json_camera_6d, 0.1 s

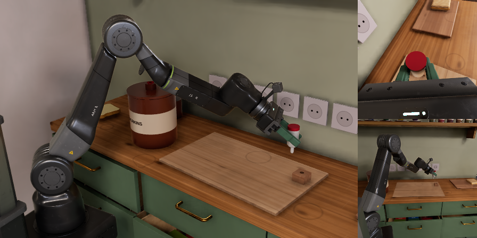R 338 58 1296, 76 64 1, -31 39 -87, 30. Camera 718, -4 -92 -40
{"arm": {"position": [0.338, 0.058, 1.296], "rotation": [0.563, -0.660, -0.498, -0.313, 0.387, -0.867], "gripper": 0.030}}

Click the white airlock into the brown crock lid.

{"arm": {"position": [0.297, 0.027, 1.315], "rotation": [0.578, -0.679, -0.453, -0.234, 0.393, -0.889], "gripper": 0.000}}
